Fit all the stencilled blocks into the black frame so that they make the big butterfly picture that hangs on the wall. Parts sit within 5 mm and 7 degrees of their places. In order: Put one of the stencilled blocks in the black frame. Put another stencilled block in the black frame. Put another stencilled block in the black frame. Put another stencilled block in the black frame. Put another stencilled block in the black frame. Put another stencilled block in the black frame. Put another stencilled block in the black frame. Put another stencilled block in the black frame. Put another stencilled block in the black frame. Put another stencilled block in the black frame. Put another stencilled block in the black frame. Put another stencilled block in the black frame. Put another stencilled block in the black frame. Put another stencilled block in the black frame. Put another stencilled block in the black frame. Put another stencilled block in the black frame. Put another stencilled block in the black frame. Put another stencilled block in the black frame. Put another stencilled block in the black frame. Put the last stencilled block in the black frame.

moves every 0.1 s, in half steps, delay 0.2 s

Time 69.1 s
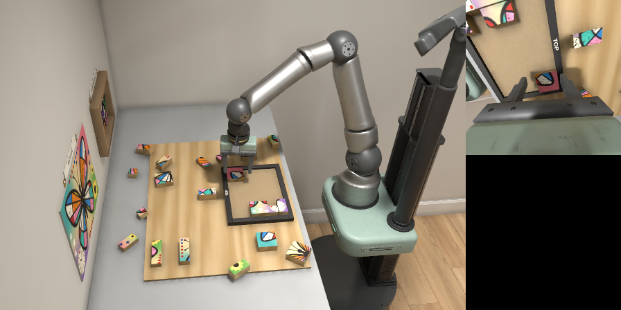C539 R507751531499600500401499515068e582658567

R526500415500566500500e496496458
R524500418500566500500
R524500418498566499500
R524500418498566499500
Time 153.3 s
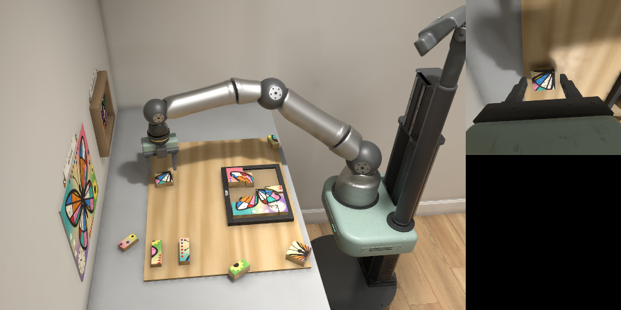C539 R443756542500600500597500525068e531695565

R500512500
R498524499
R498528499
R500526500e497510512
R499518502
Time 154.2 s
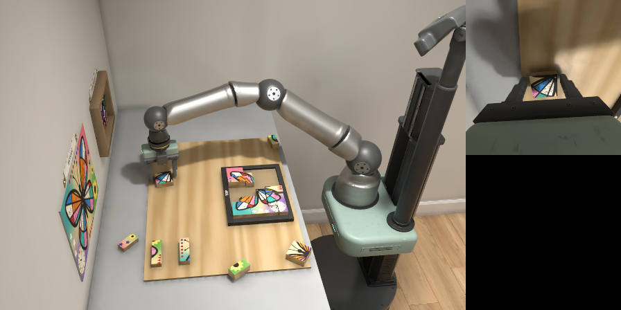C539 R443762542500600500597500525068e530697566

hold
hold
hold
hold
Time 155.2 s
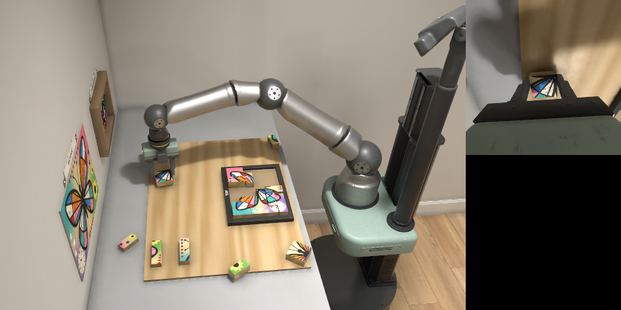C539 R444758542500600500595500530054e531695566

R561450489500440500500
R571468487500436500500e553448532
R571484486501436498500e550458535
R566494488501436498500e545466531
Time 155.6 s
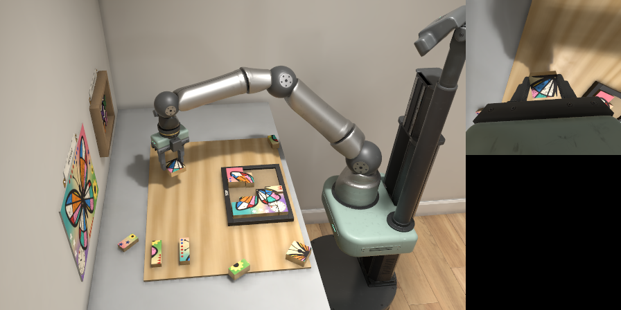C539 R454748540499600500578501563054e538687569

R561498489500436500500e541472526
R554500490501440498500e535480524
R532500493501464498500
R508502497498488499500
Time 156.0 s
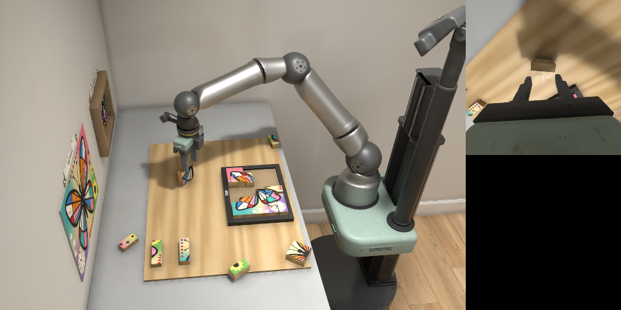C539 R470746537499600501534500594048e551678577

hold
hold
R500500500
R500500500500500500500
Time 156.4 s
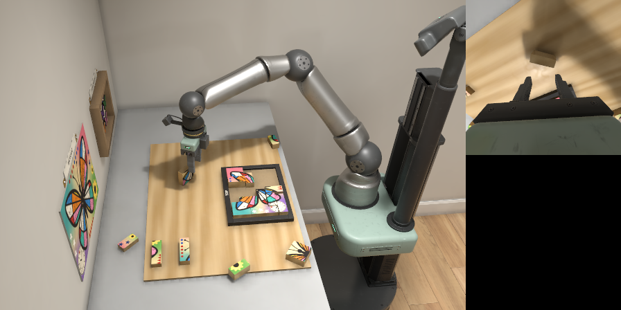C539 R471746537499600500529500596048e551678578

hold
R500500500500500500527
R500490500
R500476500
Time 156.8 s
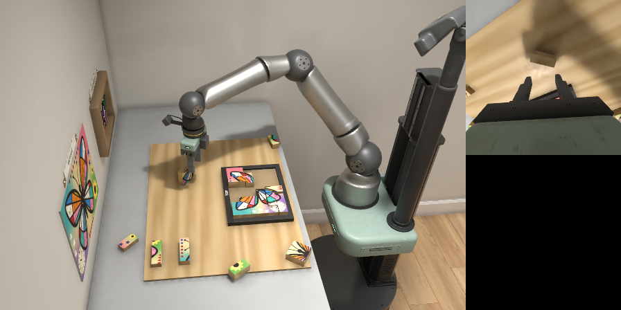C539 R471746537499600500529500596063e551678578

R488474501504506511500
R471480506508514529500
R467498508517520544500
R472516511524526552500e550454462
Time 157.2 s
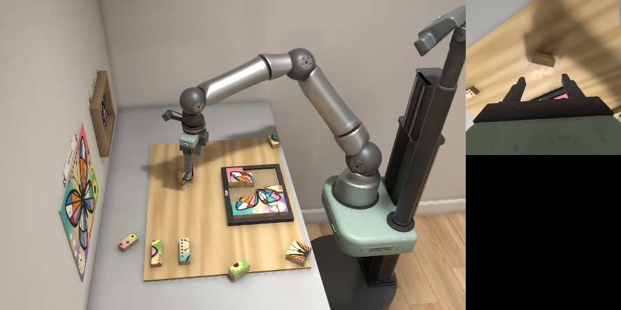C539 R468742537489599503533501594075e555674575

R480524508528528556500e546456447
R486526511529528554500
R490526506526522544500
R493526505518514531500
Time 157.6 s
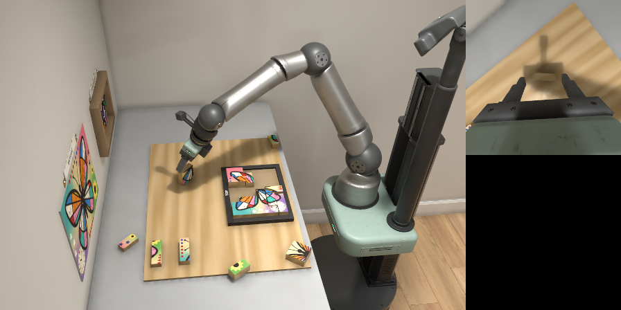C539 R463746540455585528552499585075e563665564

R496522503511508519500
R500514500
R500508500
hold
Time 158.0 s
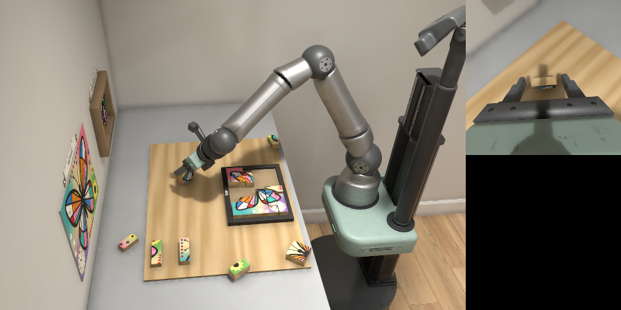C539 R462751540445574539558500581075e563665559

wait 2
R500502500
R500506500
R500510500
R500512500
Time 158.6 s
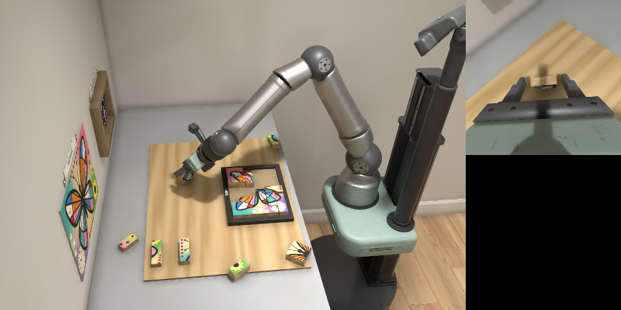C539 R462751541445574539558500581075e562665559

R500512500
R502510501
R502510501
R500512500
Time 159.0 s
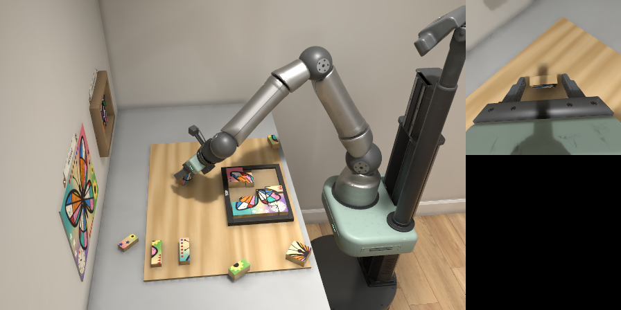C539 R462754541445574539558500581075e561666559

R498512499
R500510500
R500510500
R500512500
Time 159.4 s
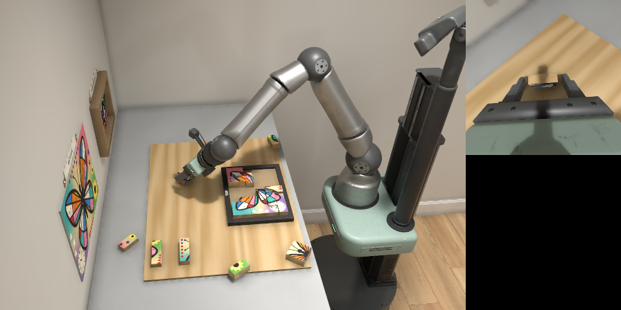C539 R462756541445574539558500581075e560667559

R500512500
hold
hold
hold
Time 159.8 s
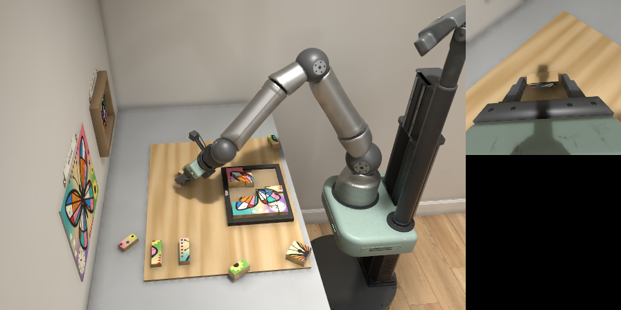C539 R462759541446574539558500581075e559667559

R500500500500500500473
hold
hold
hold
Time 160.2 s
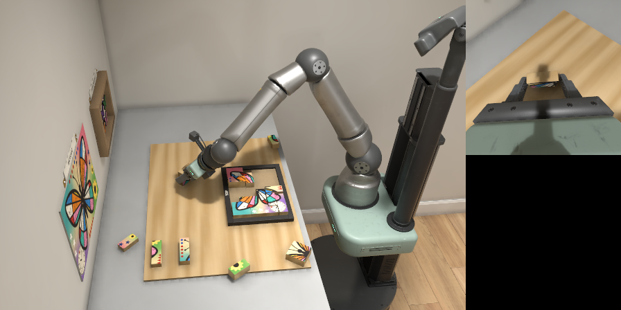C539 R462759541445574539558500581054e559667559

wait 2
R500476500
R501454498499500497500
R505450494489500486500e518492518
R509458491479502470500
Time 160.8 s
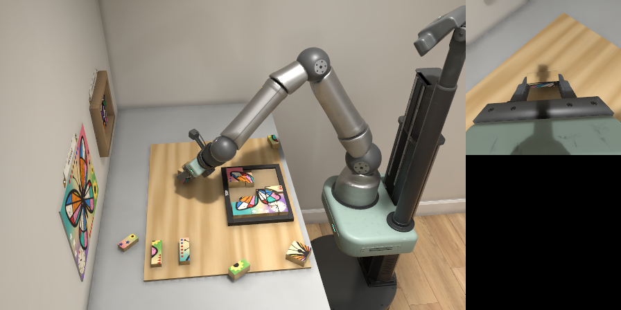C539 R462754540446575539558500581054e561666558

R517466479471502459500
R524476465464500451500
R526490459462498446500
R526502459462498446500e436554540
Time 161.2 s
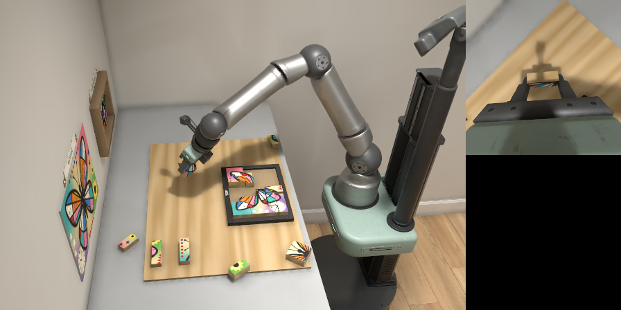C539 R466746536470593521559500581054e560668565

R527512462462500446500e431566538
R526520470462502446500
R522528473462500446500
R518532476462500446500
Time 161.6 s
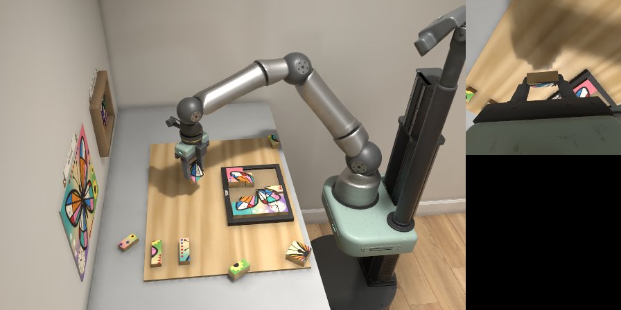C539 R471748528510599492558500581054e546681573

R516538481464500447500
R513540486466500450500
R511536492475500465500
R507530495485500480500
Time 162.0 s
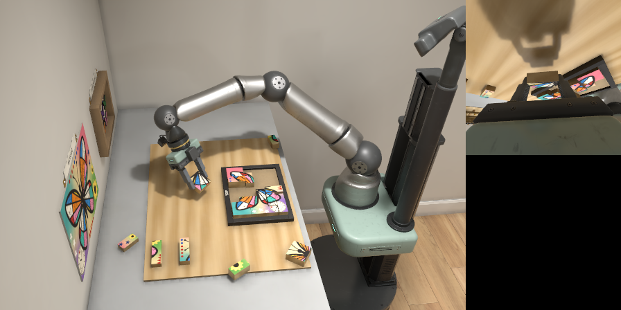C539 R475755523547582466558500581054e531701576

R503518499
R498512499499500497500
R500504500
R500504500
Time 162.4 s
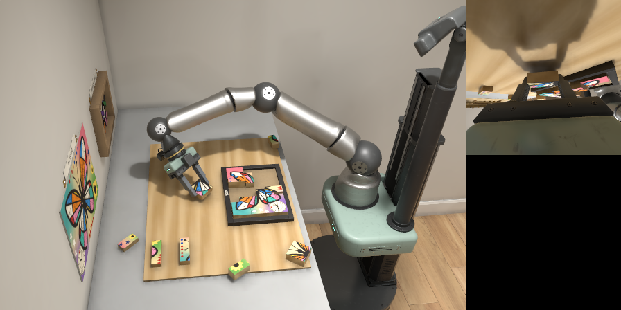C539 R476760523554574461558500581054e528707577

hold
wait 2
R500504500
R500510500
R500512500e498510508
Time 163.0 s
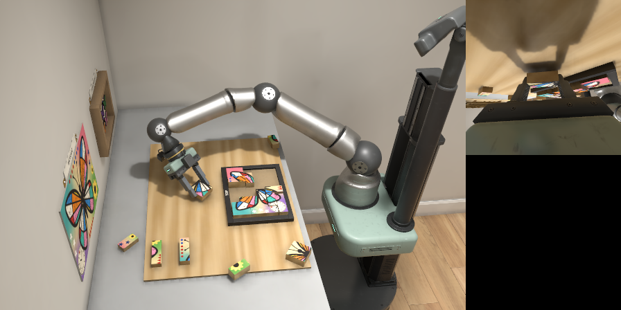C539 R476760523554574461558500581054e528707577

R500508500
R500506500
R500502500
hold
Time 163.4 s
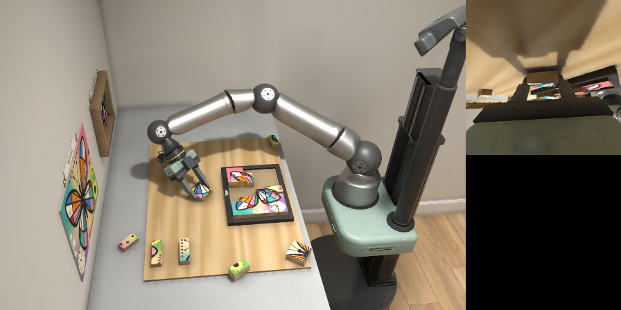C539 R476763523554574461558500581054e528709578

hold
R500500500500500500521
hold
hold
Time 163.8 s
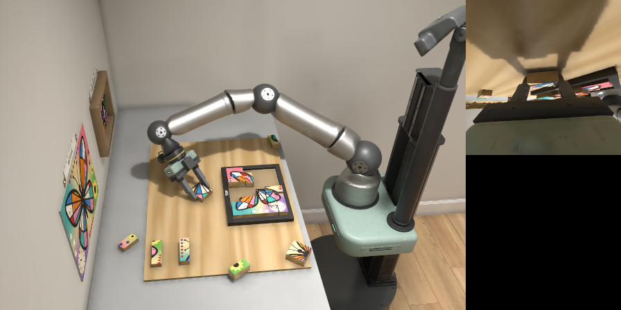C539 R476763523554574461558500581056e528709578

hold
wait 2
R500476500
R500454500501500503500
R496448503510500516500
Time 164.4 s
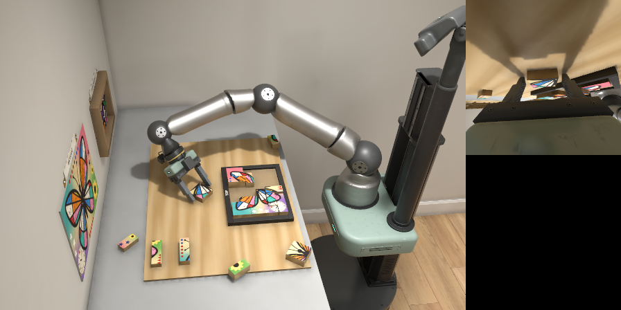C539 R476762523555574461558500581075e528708578

R490454506521500530500
R486450511529500541500
R480446515534500545500
R475446519535500548500e555424478
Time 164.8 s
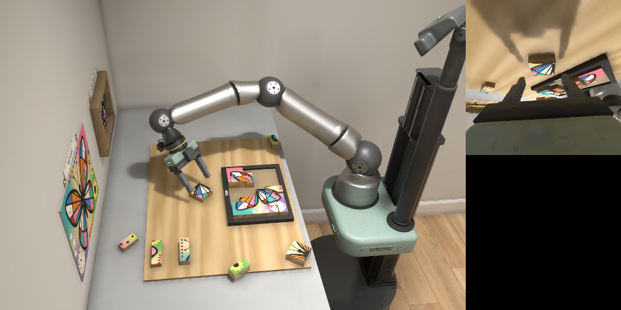C539 R474751524542586470558500581075e535694575

R471452519533500547500e553434479
R476462517525500536500e540452482
R483474512517500524500
R488488510509500513500
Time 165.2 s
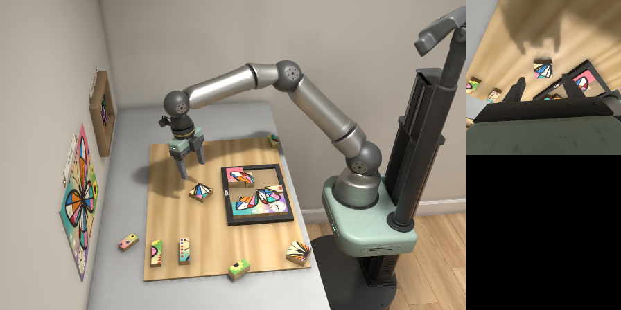C539 R469740528509599493558500581075e546680570

R494494504505500507500
hold
hold
hold
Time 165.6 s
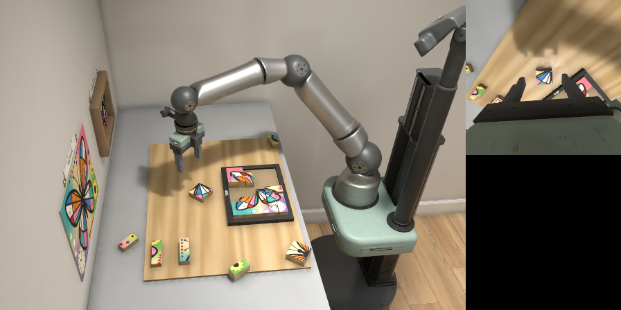C539 R467737529500600500558500581075e548677569

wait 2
R511520492500500500493
R523540485
R527560482
R524570483e499502511
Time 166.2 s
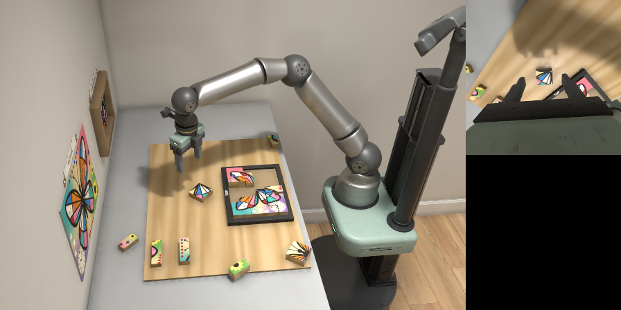C539 R468740528500600500558500581068e549677569

R514562489
R506544496
R503526499
R500512500
